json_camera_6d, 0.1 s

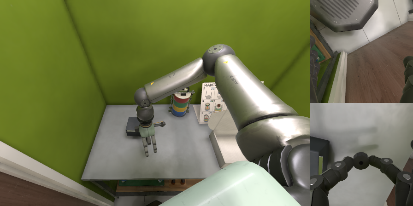R -41 199 704, 0 70 72, 28 69 -67, 20, tips 0 -20 144, 23 78 145, 0 18 146, -23 87 141. L -225 588 520, 9 82 56, -52 52 -68, 126, tips 0 76 145, 23 -74 147, 0 -74 147, -23 -74 147. Base. Head -24 46. Camera 1598, 0 -70 -72
{"right": {"position": [-0.041, 0.199, 0.704], "rotation": [0.961, -0.198, 0.192, 0.276, 0.687, -0.672], "gripper": 0.020, "thumb": [0.000, -0.020, 0.144], "index": [0.023, 0.078, 0.145], "middle": [0.000, 0.018, 0.146], "ring": [-0.023, 0.087, 0.141]}, "left": {"position": [-0.225, 0.588, 0.520], "rotation": [0.851, 0.229, -0.474, -0.518, 0.523, -0.677], "gripper": 0.126, "thumb": [0.000, 0.076, 0.145], "index": [0.023, -0.074, 0.147], "middle": [0.000, -0.074, 0.147], "ring": [-0.023, -0.074, 0.147]}, "base": [0.000, 0.000, 0.000], "head": [-0.422, 0.800]}

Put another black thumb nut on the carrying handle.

{"right": {"position": [-0.007, 0.161, 0.714], "rotation": [0.941, -0.242, 0.235, 0.338, 0.672, -0.659], "gripper": 0.005, "thumb": [0.000, -0.011, 0.142], "index": [0.023, 0.079, 0.144], "middle": [0.000, 0.004, 0.141], "ring": [-0.023, 0.087, 0.141]}, "left": {"position": [-0.225, 0.588, 0.520], "rotation": [0.851, 0.229, -0.473, -0.518, 0.523, -0.677], "gripper": 0.126, "thumb": [0.000, 0.076, 0.145], "index": [0.023, -0.074, 0.147], "middle": [0.000, -0.074, 0.147], "ring": [-0.023, -0.074, 0.147]}, "base": [0.000, 0.000, 0.000], "head": [-0.420, 0.800]}
